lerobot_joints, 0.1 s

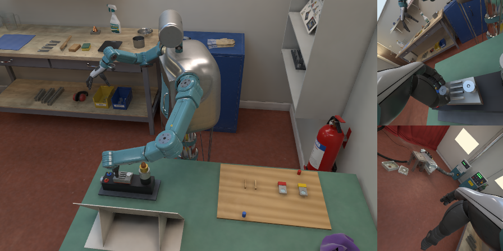R joints 29 47 -16 118 40 -90 30, 471 -315 250, 0 0 -100, 100 0 0, 96, tips 15 -12 123, 21 106 124, 4 106 125. L joints 64 60 -84 82 116 -56 -77, 438 304 117, 0 1 -100, -12 99 1, 27, tips 15 -26 125, 24 -68 126, 6 -68 125. Torso joints 450. Base. Camera 338 1417 1283, -19 -75 -64, -97 25 -1
{"right_j1.pos": 28.9, "right_j2.pos": 46.9, "right_j3.pos": -15.6, "right_j4.pos": 118.3, "right_j5.pos": 40.0, "right_j6.pos": -89.7, "right_j7.pos": 30.5, "right_grip.pos": 100, "right_thumb_x.pos": 15.0, "right_thumb_y.pos": -12.0, "right_thumb_z.pos": 123.1, "right_index_x.pos": 21.2, "right_index_y.pos": 105.6, "right_index_z.pos": 124.3, "right_middle_x.pos": 4.0, "right_middle_y.pos": 106.3, "right_middle_z.pos": 125.3, "left_j1.pos": 64.4, "left_j2.pos": 59.9, "left_j3.pos": -83.5, "left_j4.pos": 82.5, "left_j5.pos": 116.1, "left_j6.pos": -56.4, "left_j7.pos": -76.7, "left_grip.pos": 28, "left_thumb_x.pos": 15.2, "left_thumb_y.pos": -25.8, "left_thumb_z.pos": 124.6, "left_index_x.pos": 24.1, "left_index_y.pos": -68.0, "left_index_z.pos": 125.7, "left_middle_x.pos": 6.3, "left_middle_y.pos": -67.9, "left_middle_z.pos": 125.5, "t1.pos": 449.7, "forward.pos": 0.0, "left.pos": 0.0, "turn_left.pos": 0.0}

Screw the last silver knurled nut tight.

{"right_j1.pos": 28.9, "right_j2.pos": 46.9, "right_j3.pos": -15.6, "right_j4.pos": 118.4, "right_j5.pos": 40.0, "right_j6.pos": -89.8, "right_j7.pos": 30.6, "right_grip.pos": 100, "right_thumb_x.pos": 15.0, "right_thumb_y.pos": -12.0, "right_thumb_z.pos": 123.1, "right_index_x.pos": 21.2, "right_index_y.pos": 105.6, "right_index_z.pos": 124.3, "right_middle_x.pos": 4.0, "right_middle_y.pos": 106.3, "right_middle_z.pos": 125.3, "left_j1.pos": 63.7, "left_j2.pos": 60.2, "left_j3.pos": -83.3, "left_j4.pos": 82.6, "left_j5.pos": 116.4, "left_j6.pos": -55.5, "left_j7.pos": -76.8, "left_grip.pos": 28, "left_thumb_x.pos": 15.4, "left_thumb_y.pos": -25.9, "left_thumb_z.pos": 124.7, "left_index_x.pos": 24.0, "left_index_y.pos": -68.4, "left_index_z.pos": 125.7, "left_middle_x.pos": 6.5, "left_middle_y.pos": -68.0, "left_middle_z.pos": 124.9, "t1.pos": 449.6, "forward.pos": 0.1, "left.pos": -0.1, "turn_left.pos": 0.0}
